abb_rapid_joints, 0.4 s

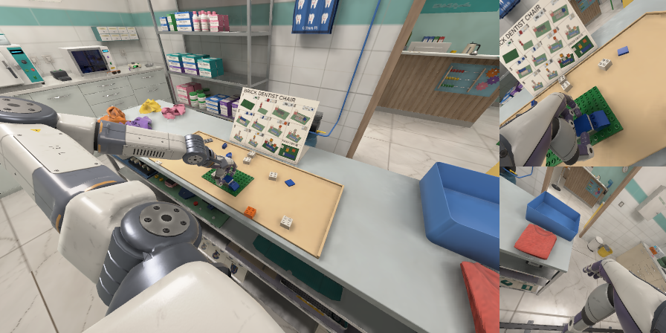R joints -50 79 98 115 94 -100 15, 351 -486 307, 0 0 -100, 100 0 0, 96, tips 15 -12 123, 21 106 124, 4 106 125, -13 107 122, -28 104 102. L joints 56 118 -82 126 64 -31 45, 344 515 39, 1 -5 -100, -96 -29 1, 18, tips 17 -24 106, 17 -70 107, 6 -45 63, -10 -43 56, -22 -42 50. Torso joints 656. Base. Head 52 39. Camera 104 67 518, 48 61 -63, 78 -62 0
T_ROB_R: MoveAbsJ [-50.1,79.2,98.2,115.3,94.3,-100.1,14.9], vmax, fine, tool0;
T_ROB_R: g_MoveTo 96.0;
T_ROB_R: Set_thumb [14.9,-12.0,123.1];
T_ROB_R: Set_index [21.1,105.6,124.2];
T_ROB_R: Set_middle [3.9,106.3,125.3];
T_ROB_R: Set_ring [-12.6,106.7,121.6];
T_ROB_R: Set_little [-28.1,104.4,102.2];
T_ROB_L: MoveAbsJ [56.1,118.3,-81.6,126.0,64.5,-31.2,45.3], vmax, fine, tool0;
T_ROB_L: g_MoveTo 18.5;
T_ROB_L: Set_thumb [16.5,-24.1,106.1];
T_ROB_L: Set_index [17.1,-70.2,107.4];
T_ROB_L: Set_middle [6.5,-45.1,62.9];
T_ROB_L: Set_ring [-9.8,-43.1,55.9];
T_ROB_L: Set_little [-21.8,-41.9,50.5];
Set_torso [655.7];
Set_base [0.0,0.0,0.0];
Set_head [51.6,39.1];

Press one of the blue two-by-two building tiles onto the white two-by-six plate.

T_ROB_R: MoveAbsJ [-50.1,79.3,98.2,115.4,94.3,-100.1,15.0], vmax, fine, tool0;
T_ROB_L: MoveAbsJ [56.0,119.3,-78.7,127.7,63.3,-34.6,45.2], vmax, fine, tool0;
T_ROB_L: g_MoveTo 22.3;
T_ROB_L: Set_thumb [15.5,-21.2,106.1];
T_ROB_L: Set_index [17.1,-71.7,107.4];
T_ROB_L: Set_middle [6.5,-43.4,69.1];
T_ROB_L: Set_ring [-9.8,-42.5,59.5];
T_ROB_L: Set_little [-21.4,-39.7,54.1];
Set_base [0.0,-0.1,0.0];
